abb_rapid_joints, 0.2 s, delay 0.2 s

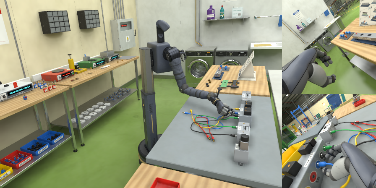R joints 15 0 72 88 -47 -25 110, 309 -746 54, 62 -67 -41, -73 -69 2, 28, tips 15 26 124, 24 70 125, 7 68 125, -10 40 66, -21 39 60. L joints 4 44 8 133 13 -89 45, 489 409 244, 32 14 -94, -81 -47 -35, 33, tips 15 -23 124, 23 -71 125, 6 -70 126, -10 -40 66, -21 -39 59. Torso joints 790. Base. Camera -712 -2030 778, 24 91 -33, 96 -28 -8
T_ROB_R: MoveAbsJ [14.7,0.3,72.0,87.8,-47.4,-25.4,109.7], vmax, fine, tool0;
T_ROB_R: g_MoveTo 28.4;
T_ROB_R: Set_thumb [15.0,25.7,124.3];
T_ROB_R: Set_index [24.3,69.9,124.8];
T_ROB_R: Set_middle [6.6,68.4,125.1];
T_ROB_R: Set_ring [-9.8,39.9,65.6];
T_ROB_R: Set_little [-21.0,38.6,60.1];
T_ROB_L: MoveAbsJ [4.5,44.5,7.7,132.6,12.9,-88.6,45.4], vmax, fine, tool0;
T_ROB_L: g_MoveTo 32.7;
T_ROB_L: Set_thumb [15.0,-22.8,124.5];
T_ROB_L: Set_index [23.5,-70.5,125.3];
T_ROB_L: Set_middle [6.4,-70.3,125.7];
T_ROB_L: Set_ring [-10.0,-40.2,66.0];
T_ROB_L: Set_little [-21.1,-39.3,59.5];
Set_torso [790.4];
Set_base [0.0,0.0,0.0];

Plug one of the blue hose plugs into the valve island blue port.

T_ROB_R: MoveAbsJ [10.8,3.8,64.7,95.4,-38.8,-46.1,91.0], vmax, fine, tool0;
T_ROB_R: g_MoveTo 35.3;
T_ROB_R: Set_thumb [15.0,22.6,124.3];
T_ROB_R: Set_index [24.3,70.9,124.8];
T_ROB_R: Set_middle [7.6,76.4,125.1];
T_ROB_R: Set_ring [-9.9,39.9,65.7];
T_ROB_R: Set_little [-21.5,39.4,59.0];
T_ROB_L: MoveAbsJ [4.1,44.4,7.9,132.6,12.9,-88.4,45.4], vmax, fine, tool0;
T_ROB_L: g_MoveTo 32.4;
T_ROB_L: Set_thumb [15.0,-22.9,124.5];
T_ROB_L: Set_index [23.5,-70.8,125.4];
T_ROB_L: Set_middle [6.4,-70.2,125.7];
T_ROB_L: Set_ring [-10.1,-40.2,66.0];
T_ROB_L: Set_little [-21.6,-39.4,58.9];
